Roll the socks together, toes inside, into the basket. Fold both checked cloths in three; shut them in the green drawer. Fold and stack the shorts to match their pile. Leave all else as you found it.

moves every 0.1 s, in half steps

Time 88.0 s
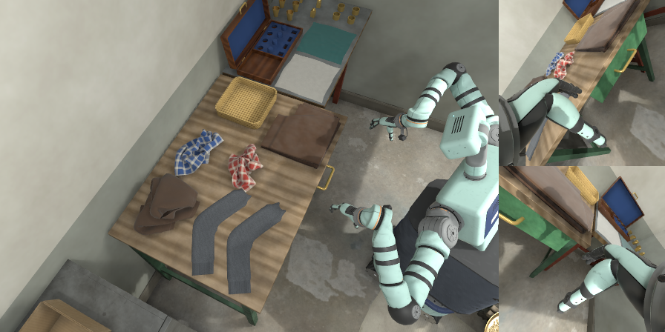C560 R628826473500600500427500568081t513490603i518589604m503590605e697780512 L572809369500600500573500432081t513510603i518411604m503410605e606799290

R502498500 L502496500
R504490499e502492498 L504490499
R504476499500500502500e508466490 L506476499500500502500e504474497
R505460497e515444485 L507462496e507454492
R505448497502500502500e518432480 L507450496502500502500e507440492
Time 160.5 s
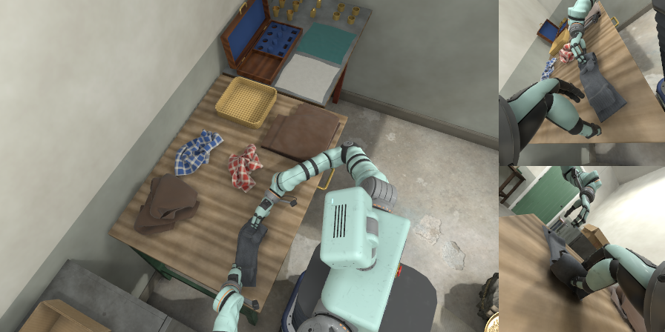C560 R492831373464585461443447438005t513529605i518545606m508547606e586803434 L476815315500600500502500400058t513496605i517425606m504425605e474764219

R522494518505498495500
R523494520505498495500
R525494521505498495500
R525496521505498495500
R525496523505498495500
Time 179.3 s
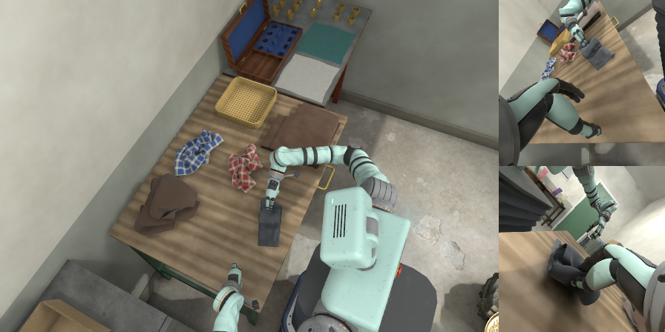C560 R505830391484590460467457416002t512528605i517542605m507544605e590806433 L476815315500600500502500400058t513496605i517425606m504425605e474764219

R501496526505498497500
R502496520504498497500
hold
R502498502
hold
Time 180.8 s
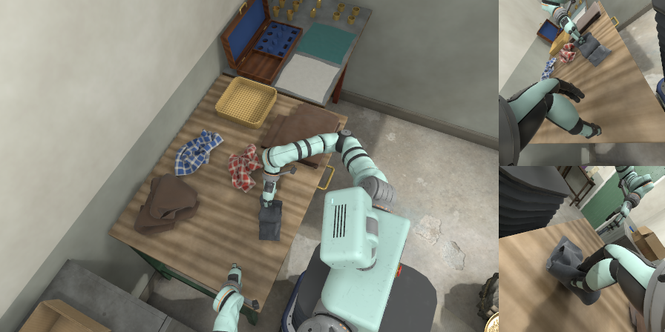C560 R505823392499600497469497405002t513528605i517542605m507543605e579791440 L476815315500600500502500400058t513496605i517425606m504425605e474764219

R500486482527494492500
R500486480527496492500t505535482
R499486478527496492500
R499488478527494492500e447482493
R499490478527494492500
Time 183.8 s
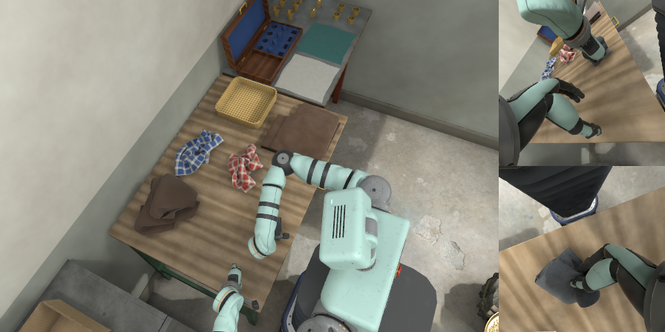C560 R503826362507551586495586449002t513526606i518540605m504541605e519766404 L476815315500600500502500400058t513496605i517425606m504425605e474764219

R504496497496500501500t500497499i500516501m500517501
R501494496494500501500t500492499i500517501m499514500
R501494496t500489499i500516499m499514500
R503496493496500499500t500494500i500508499m500506500
R502496491496500499500i500502500m500502501
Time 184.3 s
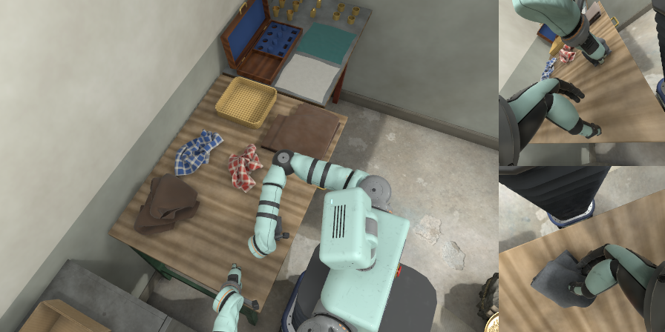C560 R503826361507555583495584446029t513519604i518561605m503560605e520767404 L476815315500600500502500400058t513496605i517425606m504425605e474764219

R503496495496500501500
Rt500501500i500498500m500499500
hold
hold
hold
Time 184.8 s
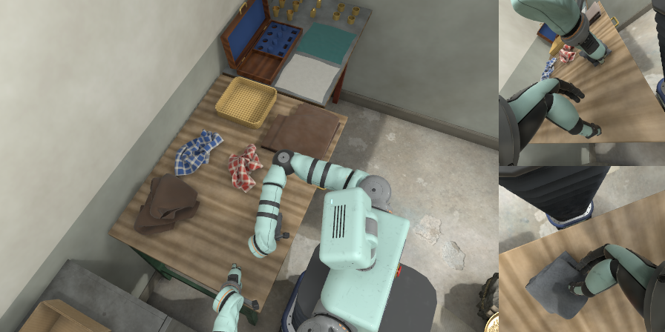C560 R503826360507556583495583445026t513520604i518558605m504559605e520767405 L476815315500600500502500400058t513496605i517425606m504425605e474764219

R501494494496500501500t500497500i500503500m500503500
R501490485492500502500t500492500i500509500m500509500
R501486484486500501500t500486500i500514500m500514500
R501480485482500502500t500483500i500517500m500516500
R503472493478500503500t500482500i500517500m500517500
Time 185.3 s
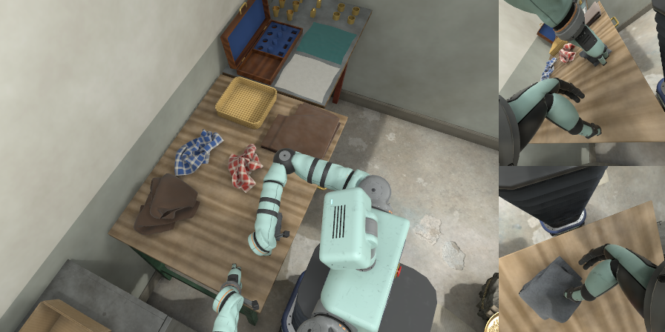C560 R502823356507565575494576435058t513505605i518575605m503575605e521768406 L476815315500600500502500400058t513496605i517425606m504425605e474764219

R502466502474500503500t500483499i500516499m500518500e527514539
R503464504474500503500t500488499m500512500e529518539
R503466505474500503500i500506499
R501474504474502501500
R501482506474502503500
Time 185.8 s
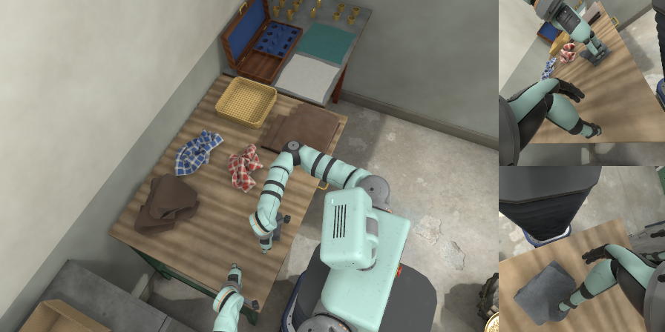C560 R502815356505583556492556418081t513490603i518590604m503589605e528771416 L476815315500600500502500400058t513496605i517425606m504425605e474764219

R504486509474504503500t500499500
R505490513474506503500
R504492518474506503500
R504492520473504506500
R505492523473504506500
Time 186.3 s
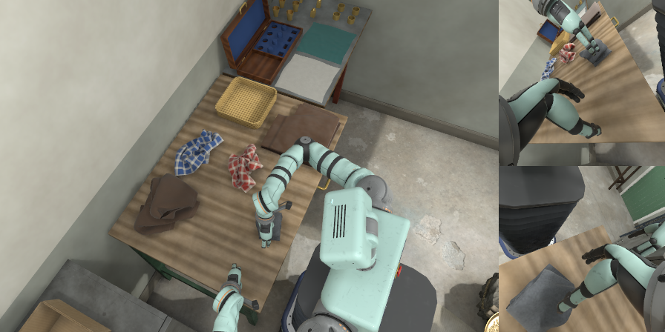C560 R503814360503594533486533407081t513489603i518589604m503589605e539780426 L476815315500600500502500400058t513496605i517425606m504425605e474764219

R506494527474506503500
R504494530474506503500
R505494532474504503500e553538519
R507496531477504505500
R506498529478504505500
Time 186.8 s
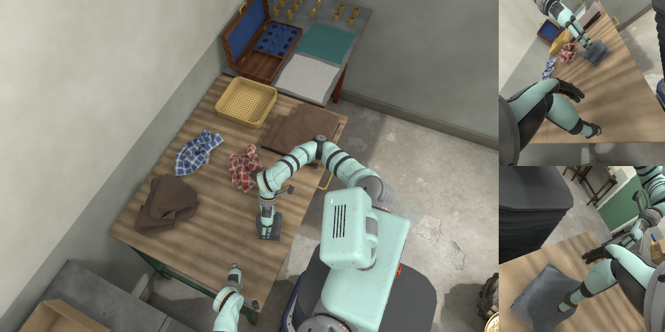C560 R503813367501599511481511402081t513489603i518589604m503589605e555789433 L476815315500600500502500400058t513496605i517425606m504425605e474764219

R503496526484504501500
R504498520488504501500
hold
R502498502
hold
hold
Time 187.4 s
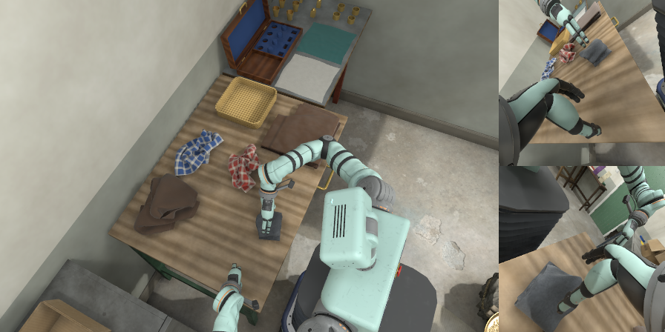C560 R504813371500600501479501402081t513489603i518589604m503589605e561792435 L476815315500600500502500400058t513496605i517425606m504425605e474764219

R500496500 L500498500
R498496502 L496498503 B498500500
R493498504 L493496506 B495500500
R491498506 L491496506 B493500500
R489496506 L489496506 B491500500
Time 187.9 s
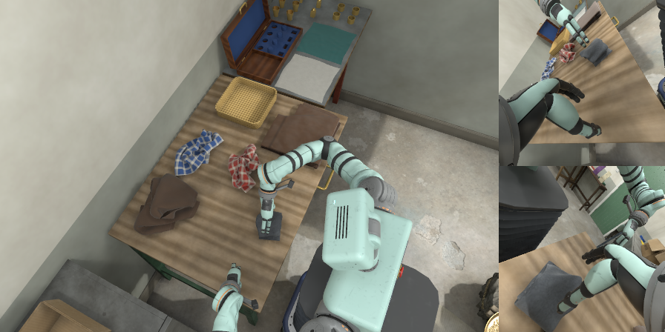C560 R504813371500600501479501402081t513489603i518589604m503589605e562791434 L475815316500600500502500400058t513496605i517425606m504425605e475765219

R484496510 L484496510 B489500501
R480496510 L480498510 B487500501
R476498511 L478498511 B486500500
R476498513 L476496513 B485500500
R476496513 L477496515 B485500500
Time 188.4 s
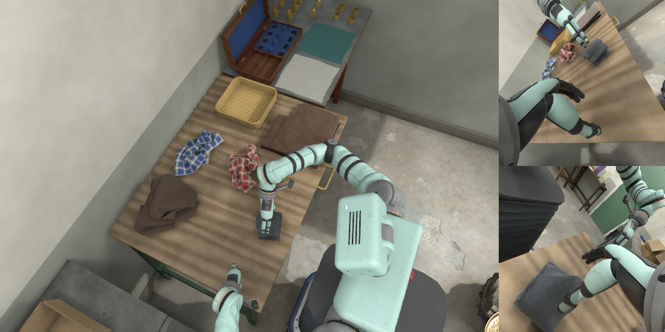C560 R503813371500600501479501402081t513489603i518589604m503589605e565791429 L475815315500600500502500400058t513496605i517425606m504425605e479767219

R478496513 L476496513 B485500500
R478498513 L476498513 B486500500
R478498513 L478498513 B487500500
R480498512 L480496510 B488500501
R484498510 L484496510 B489500501
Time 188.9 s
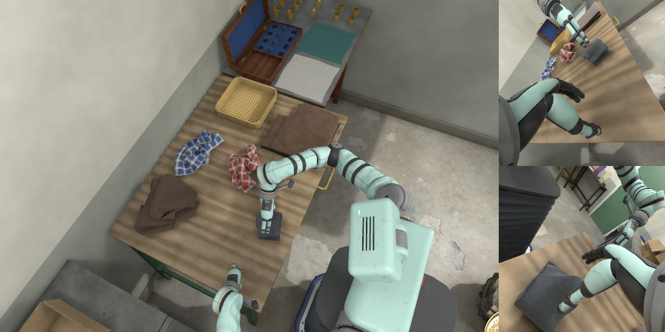C560 R503813371500600501479501402081t513489603i518589604m503589605e568790424 L475815315500600500502500400058t513496605i517425606m504425605e484768220

R487496507 L487498507 B491500500
R491496504 L491498506 B493500500
R495498503 L495496505 B495500500
R498498502 L498496502
hold
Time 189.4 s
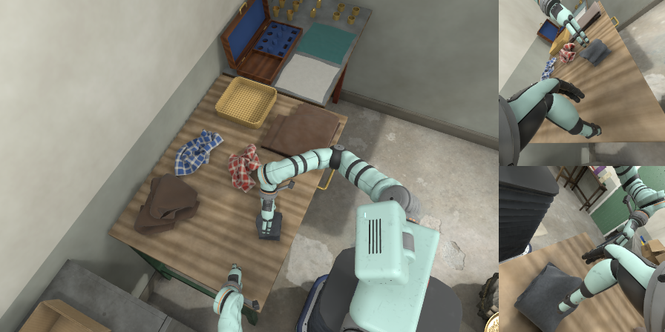C560 R504813370500600501479501402081t513489603i518589604m503589605e569789422 L476815315500600500502500400058t513496605i517425606m504425605e486769220

hold
hold
hold
R507496505498506502500
R508498511496512503500
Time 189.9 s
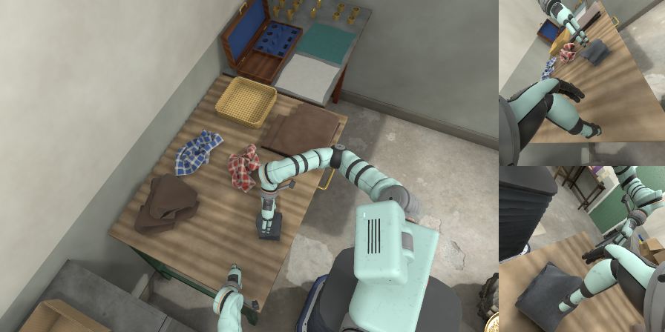C560 R504813371499600500476500403081t513489603i518589604m503589605e570789422 L476815315500600500502500400058t513496605i517425606m504425605e486769220

R512498516496518503500
R512498520495524503500
R515500521495528503500
R515498523495530505500
R515498523493530506500
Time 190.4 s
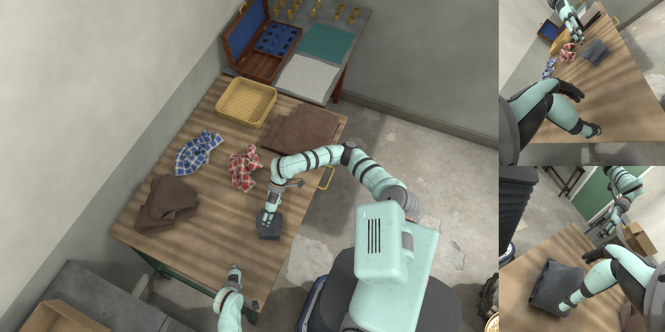C560 R507813377495600496453494412081t513489603i518589604m503589605e581792426 L476815315500600500502500400058t513496605i517425606m504425605e486769220

R517500523493530506500
R517502521493530506500
R514502519493530506500
R514500519495530505500
R514500519495530503500
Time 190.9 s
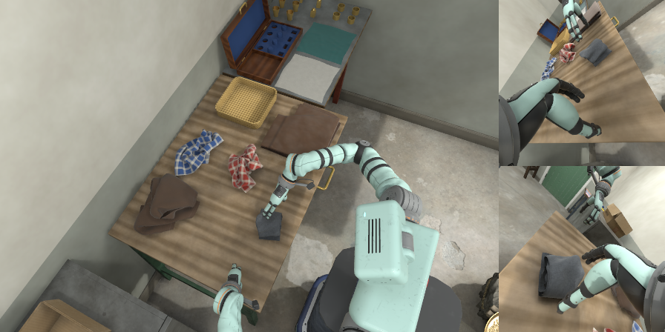C560 R511814383488599492430486430081t513489603i518589604m503589605e594794429 L476815315500600500502500400058t513496605i517425606m504425605e486769220

R514502518493530504500e538516498
R513502516493532506500
R513502516495532505500
R512502516495530505500
R511504514496528509500
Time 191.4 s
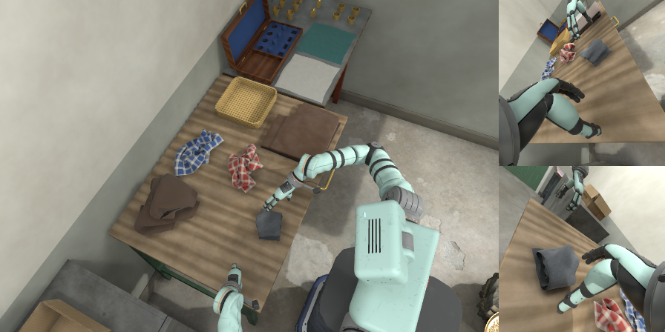C560 R513815388481598490413478455081t513489603i518589604m503589605e606797429 L476815315500600500502500400058t513496605i517425606m504425605e486769220

R513506512497528513500
R515508511499528515500
R513508512499528515500
R513510512499528515500e536548466
R512512510499528515500
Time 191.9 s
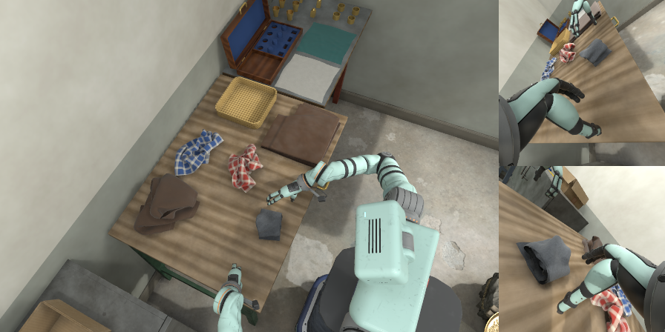C560 R516818391466594495408465480081t513489603i518589604m503589605e617806423 L476815315500600500502500400058t513496605i517425606m504425605e486769220

R512514508499528515500
R512514508499528515500
R512514508499528515500
R512516508499528515500
R511516506499528515500
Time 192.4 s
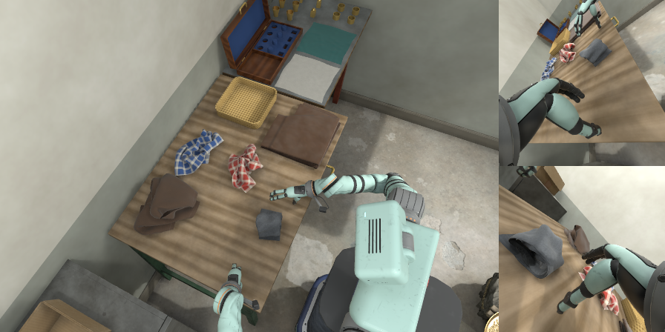C560 R519823394453588505412453505081t513489603i518589604m503589605e626821408 L476815315500600500502500400058t513496605i517425606m504425605e486769220

R509514506499524513500
R507510505500520510500
R507508503501514506500
R504504499501508504500
hold
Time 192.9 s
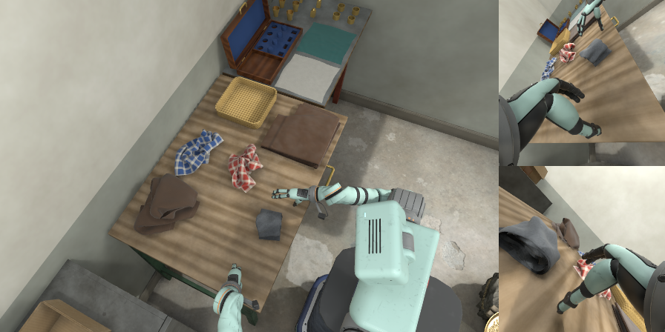C560 R520825395448585511417447518081t513489603i518589604m503589605e630829395 L476815315500600500502500400058t513496605i517425606m504425605e486769220

R502496500500500500500
hold
hold
R500492500500494498500
R500488500500488498500
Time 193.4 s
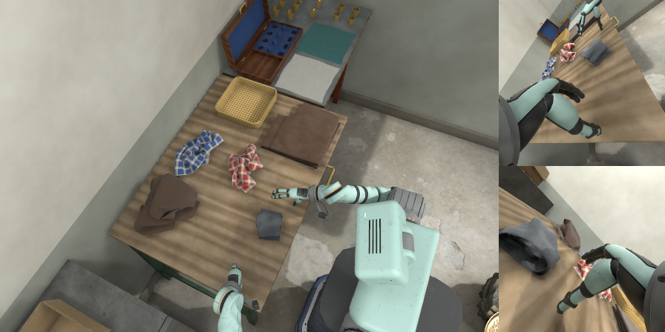C560 R519824395448585509416448515081t513489603i518589604m503589605e629828396 L476815315500600500502500400058t513496605i517425606m504425605e486769220

R498484500501482496500
R498478500501476496500
R496476499501472494500
R495476497501470494500
R495476497501468494500
